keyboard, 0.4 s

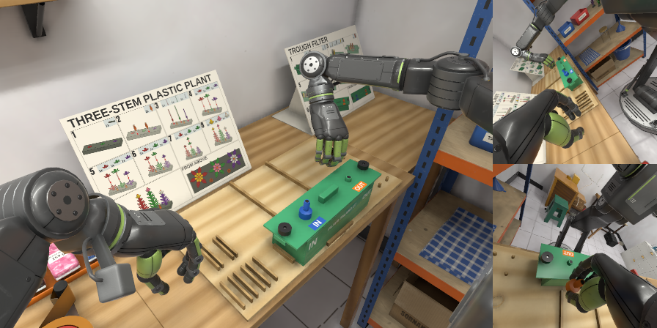R 209 489 689, -1 100 1, 28 1 -96, 19, tips 15 30 124, 21 64 126, 4 65 125, -13 58 122, -27 60 109. L -101 413 284, 1 100 0, -73 0 -68, 20, tips 15 -30 124, 24 -64 126, 6 -65 126, -10 -40 66, -21 -39 60. Base. Camera 614, 0 60 80, 100 0 0

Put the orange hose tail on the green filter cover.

R> d26 r23 s40 q42 x14 L> x1
